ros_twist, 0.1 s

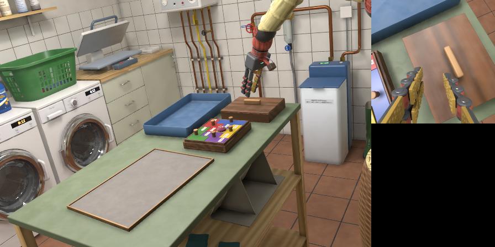R 797 -339 138, 43 -9 -90, -21 -98 0, 34. Camera -151 946 629, 69 -64 -35, -72 -68 -17

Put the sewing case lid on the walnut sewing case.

twist: {linear: {x: -0.008, y: -0.148, z: 0.004}, angular: {x: -0.03, y: -0.05, z: 0.67}}
gripper: {position: 0.034}
